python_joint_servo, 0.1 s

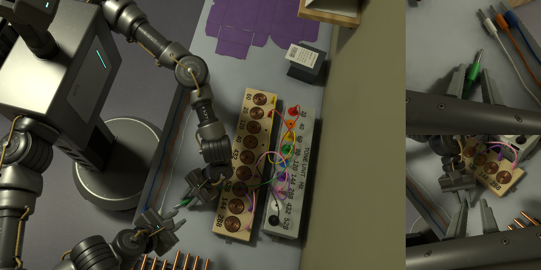R joints 105 74 -92 127 -55 10 95, 478 -302 212, 38 55 -75, 82 -57 0, 22. L joints 84 -20 -111 45 -46 44 41, 471 -220 16, -42 -52 -74, -78 63 0, 27. Torso joints 668. Base. Camera 571 -389 1138, -9 35 -93, 97 26 0
right.servo_j([1.841, 1.297, -1.610, 2.217, -0.964, 0.181, 1.655])
right.gripper.move(0.022)
left.servo_j([1.458, -0.345, -1.935, 0.784, -0.800, 0.771, 0.711])
left.gripper.move(0.027)
torso.move(0.668)
base.move(0.000, 0.000, 0.000)

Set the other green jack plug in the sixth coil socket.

right.servo_j([1.840, 1.297, -1.611, 2.211, -0.963, 0.184, 1.650])
left.servo_j([1.455, -0.351, -1.941, 0.777, -0.799, 0.769, 0.710])
left.gripper.move(0.000)
